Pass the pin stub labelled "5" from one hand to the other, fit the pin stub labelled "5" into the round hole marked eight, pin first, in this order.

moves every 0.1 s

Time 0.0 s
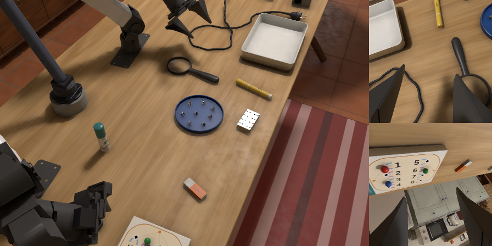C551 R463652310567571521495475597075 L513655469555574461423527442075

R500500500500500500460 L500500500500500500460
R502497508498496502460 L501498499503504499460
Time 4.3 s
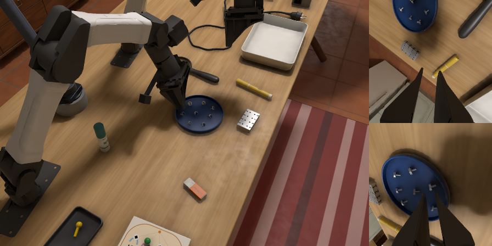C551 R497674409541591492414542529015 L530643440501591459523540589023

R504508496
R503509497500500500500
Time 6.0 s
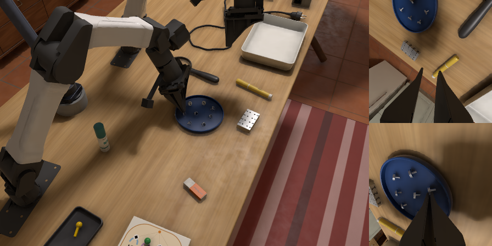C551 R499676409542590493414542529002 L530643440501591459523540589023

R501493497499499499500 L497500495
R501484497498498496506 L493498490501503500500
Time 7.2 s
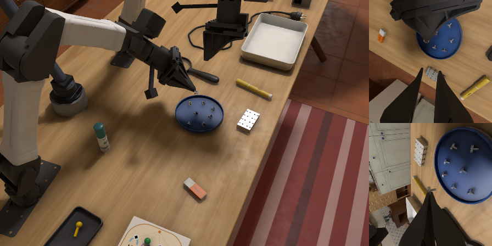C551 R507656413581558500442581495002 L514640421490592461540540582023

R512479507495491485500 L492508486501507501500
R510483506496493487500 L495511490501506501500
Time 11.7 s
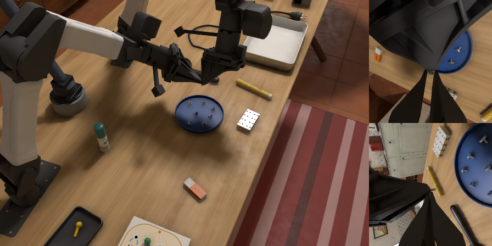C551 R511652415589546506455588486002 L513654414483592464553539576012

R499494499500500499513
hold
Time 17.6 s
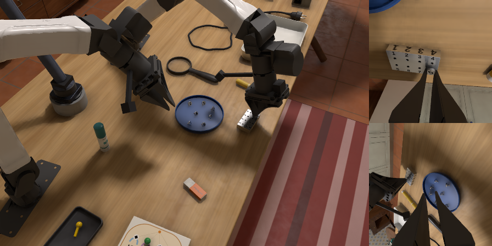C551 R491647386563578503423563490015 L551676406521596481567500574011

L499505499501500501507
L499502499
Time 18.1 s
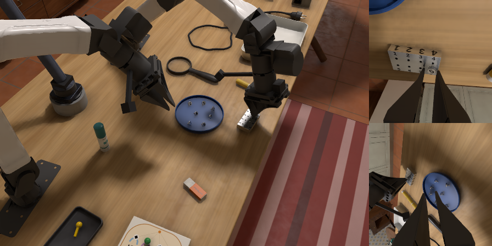C551 R491647386563578503423563490015 L551676406521596482567500574018

hold
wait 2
L499497500
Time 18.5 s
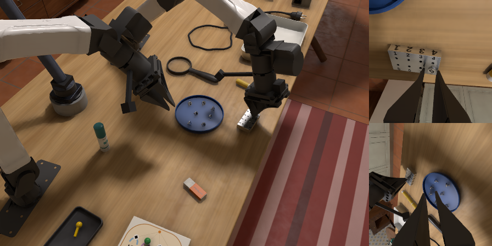C551 R491647386563578503423563490015 L551676406521596482567500574018

L498489500500501499500
L497477501499501498500
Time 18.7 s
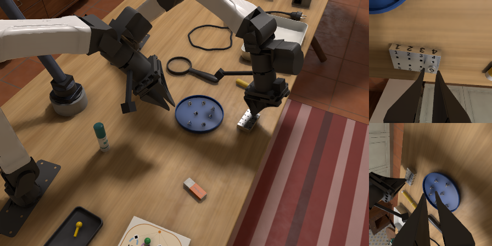C551 R491647386563578503423563490015 L550675406521596482567499574018

L496464502497500497500
L496455501496500496500
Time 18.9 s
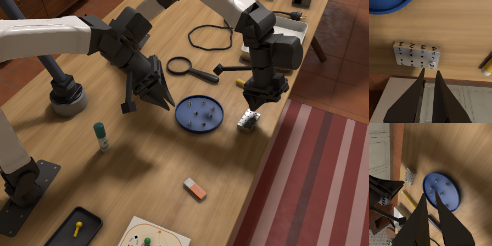C551 R491647386563578503423563490015 L549670407521596481567500574018

L497456499496501495500
L499469499
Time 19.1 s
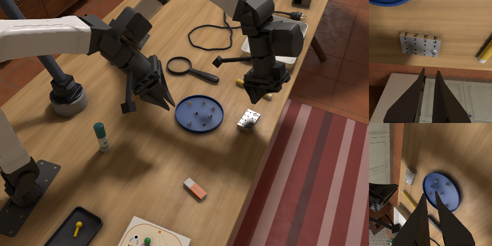C551 R491647386563578503423563490015 L549663407523595479567499574018

hold
L499491499
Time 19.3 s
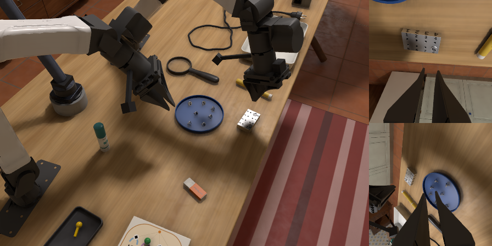C551 R491647386563578503423563490015 L549662407524595479567499574018

hold
hold
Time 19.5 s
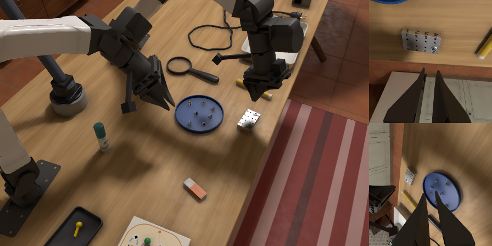C551 R491647386563578503423563490015 L549662407524595479567499574018

hold
hold
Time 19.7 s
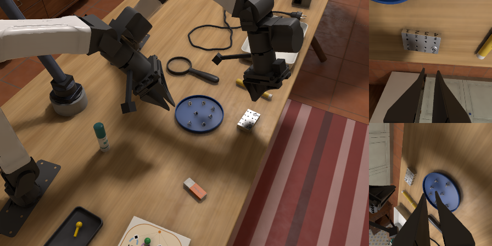C551 R491647386563578503423563490015 L549662407524595479567499574018

hold
hold
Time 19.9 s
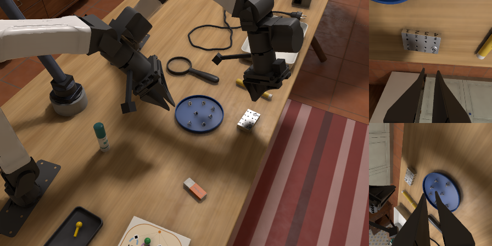C551 R491647386563578503423563490015 L549662407524595479567499574018

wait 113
L499493499499500499500
hold
hold
hold
hold
hold
hold
hold
hold
hold
hold
hold
hold
hold
hold
hold
hold
hold
hold
hold
hold
hold
hold
hold
hold
hold
hold
hold
hold
hold
hold
hold
done
